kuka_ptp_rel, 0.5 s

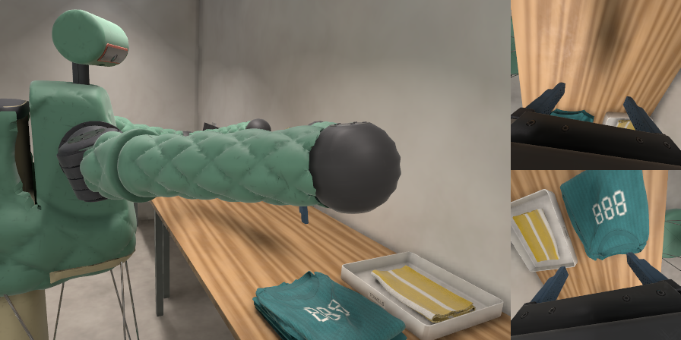R joints 110 63 -107 128 89 -81 -25, 635 -279 302, 17 0 -99, -99 1 -17, 108. L joints 74 42 -70 124 75 -102 -13, 654 105 267, 17 0 -98, 98 0 17, 107. Torso joints 691. Base. Camera 29 -1081 644, 43 87 -23, 90 -43 5

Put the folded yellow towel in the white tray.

R: PTP_REL {A1 0.30, A2 -1.01, A3 1.16, A4 2.34, A5 2.21, A6 -1.48, A7 3.16}
L: PTP_REL {A1 -0.69, A2 4.30, A3 1.33, A4 3.25, A5 2.35, A6 -0.25, A7 -0.78}
